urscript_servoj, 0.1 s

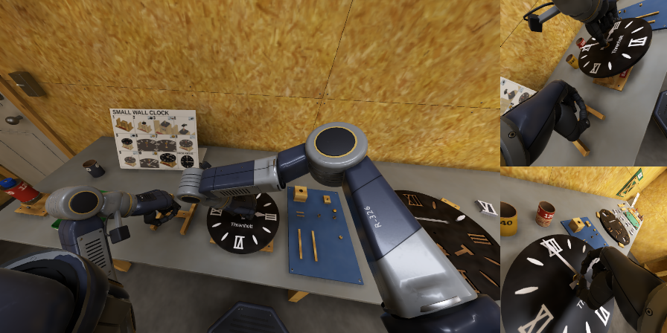R joints -25 98 -114 71 91 -105 157, 399 76 124, 1 -2 -100, 42 -91 2, 1, tips 17 34 106, 23 56 108, 7 45 63, -10 43 56, -22 42 51. L joints 87 25 -46 126 61 -113 -35, 331 303 144, 0 0 -100, -82 57 0, 0, tips 17 -40 105, 19 -51 108, 7 -44 68, -10 -41 60, -22 -40 55. Torso joints 649. Base. Camera 113 13 633, 70 10 -70, 15 -99 0
servoj([-0.4286, 1.7041, -1.9965, 1.2349, 1.5872, -1.8387, 2.7393]) # right
rq_move(251) # right
set_thumb([0.017, 0.034, 0.106]) # right
set_index([0.023, 0.056, 0.108]) # right
set_middle([0.007, 0.045, 0.063]) # right
set_ring([-0.010, 0.043, 0.056]) # right
set_little([-0.022, 0.042, 0.051]) # right
servoj([1.5135, 0.4314, -0.8098, 2.1913, 1.0605, -1.9676, -0.6168]) # left
rq_move(255) # left
set_thumb([0.017, -0.040, 0.105]) # left
set_index([0.019, -0.051, 0.108]) # left
set_middle([0.007, -0.044, 0.068]) # left
set_ring([-0.010, -0.041, 0.060]) # left
set_little([-0.022, -0.040, 0.055]) # left
set_torso([0.649])
set_base([0.000, 0.000, 0.0000])

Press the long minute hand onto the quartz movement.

servoj([-0.4409, 1.7034, -2.0154, 1.2106, 1.6085, -1.8316, 2.7533]) # right
rq_move(255) # right
set_thumb([0.019, 0.046, 0.100]) # right
set_index([0.021, 0.046, 0.102]) # right
set_middle([0.007, 0.044, 0.064]) # right
set_ring([-0.011, 0.042, 0.056]) # right
servoj([1.5152, 0.4263, -0.8126, 2.1890, 1.0550, -1.9657, -0.6230]) # left
rq_move(254) # left
set_thumb([0.017, -0.041, 0.105]) # left
set_index([0.020, -0.049, 0.107]) # left
set_middle([0.007, -0.044, 0.067]) # left
set_little([-0.021, -0.040, 0.054]) # left
set_torso([0.650])
set_base([0.000, 0.000, 0.0001])
